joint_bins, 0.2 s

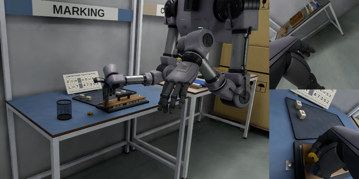R joints 1 -3 88 -39 -98 102, 373 -362 52, 0 0 -100, -25 -97 0, 24, tips 15 28 124, 22 68 126, 5 65 125, -12 43 56, -28 40 51. L joints -4 7 139 -9 -101 23, 380 330 260, 1 0 -100, -91 -42 -1, 96, tips 15 12 123, 26 -105 124, 5 -106 125, -16 -106 122, -40 -102 103. Torso joints 509. Base. Camera 812 952 501, -41 -87 -26, -91 41 5

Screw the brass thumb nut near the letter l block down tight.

104 131 153 132 176 60 76 128 125 128 128 132 128 128 131 128 128 128 129 128 128 128 128 128 128 128 128 128 255 128 128 128 128 128 128 128 128 128 128 128 128 128 128 128 128 128 128 128
